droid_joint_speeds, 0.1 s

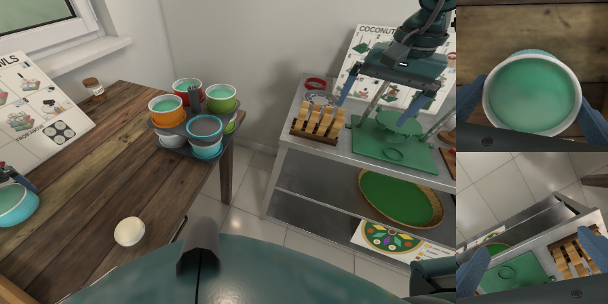R joints 97 69 -77 103 -82 108 -99, 419 -360 247, 0 0 -100, 70 71 0, 110. L joints 84 83 -99 85 -89 75 -131, 399 539 43, 0 -1 -100, -72 70 0, 104. Torso joints 322. Base. Camera 108 -9 489, 67 -7 -74, -11 -99 0

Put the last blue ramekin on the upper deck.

[0.00, 0.00, 0.00, 0.00, 0.00, 0.00, 0.00, 0.00, 0.08, 0.00, 0.08, 0.13, -0.03, 0.17, 0.13, 0.12, 0.000, 0.000, 0.000, 0.00]
